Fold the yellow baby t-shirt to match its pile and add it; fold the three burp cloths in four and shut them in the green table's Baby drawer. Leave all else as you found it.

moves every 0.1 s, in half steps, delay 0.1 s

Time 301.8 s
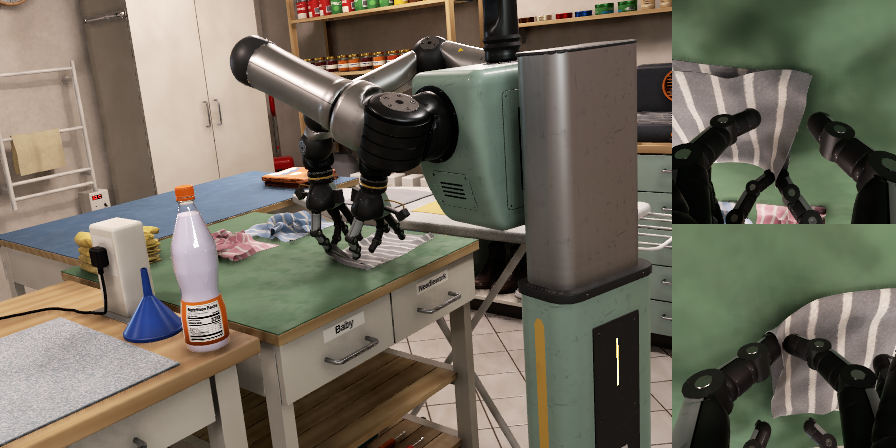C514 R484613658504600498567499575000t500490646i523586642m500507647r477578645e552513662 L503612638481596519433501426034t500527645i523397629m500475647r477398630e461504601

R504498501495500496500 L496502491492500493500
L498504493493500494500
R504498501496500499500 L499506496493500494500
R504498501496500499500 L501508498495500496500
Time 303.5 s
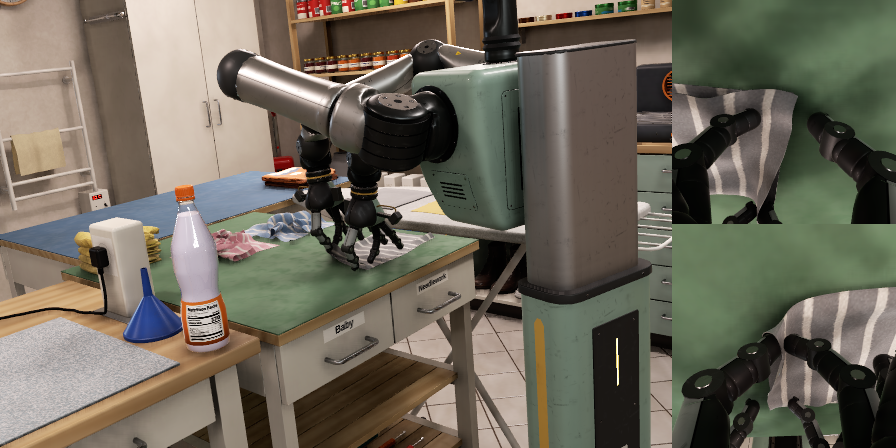C514 R485613659508599492567501575000t500490646i523586642m500507647r477578645e551515661 L502617636489599510433500426034t500527645i523397629m500475647r477398630e456509598

L502504501
L502504501
L501504498
L501504498
Lm500499501
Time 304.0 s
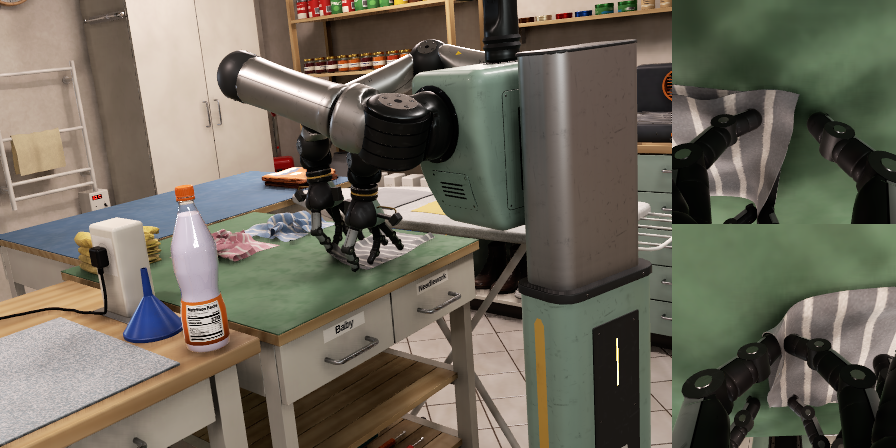C514 R485613659508599492567501575000t500490646i523586642m500507647r477578645e551515661 L502618637489599510433500426033t500527645i523397629m500476646r477398630e455510598

hold
hold
hold
Lm500498501
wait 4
Lm500498502
hold
hold
hold
Lm500497501
hold
hold
hold
Lt500498500m500500501
Lt500495500m500504500
hold
Lt500495500m500504500
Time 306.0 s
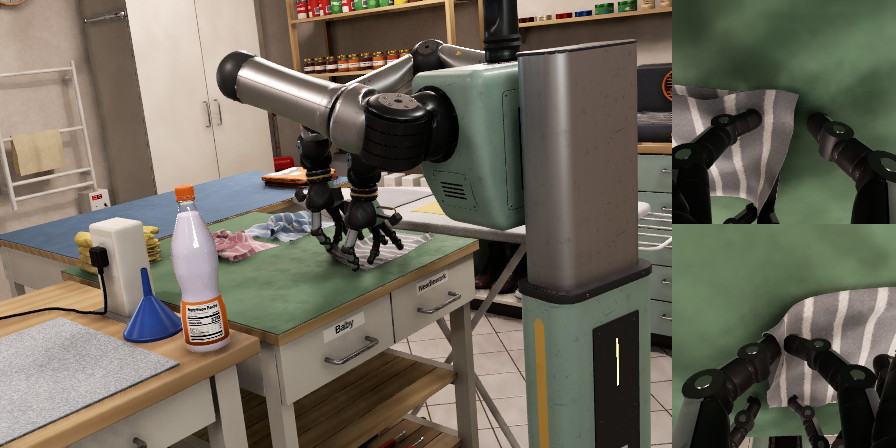C514 R485613659508599492567501575000t500490646i523586642m500507647r477578645e551515661 L502618637490599510433500426030t500525645i523397629m500477646r477398630e455510598

Lt500495500m500504500
Lt500495500m500504501
Lt500495500m500504501
Lt500495500m500504501
